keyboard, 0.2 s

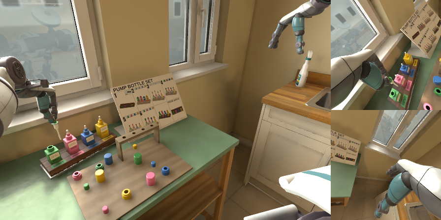R 499 135 814, 0 100 0, -24 0 97, 119, tips 21 -14 152, 30 130 154, 6 130 155. L -448 355 637, -1 100 6, 13 6 -99, 0, tips 21 -45 153, 25 -67 154, 9 -55 79. Base. Camera 1455, -1 46 89, 100 2 0

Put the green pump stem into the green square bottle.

L> a29 f7 s9 q1
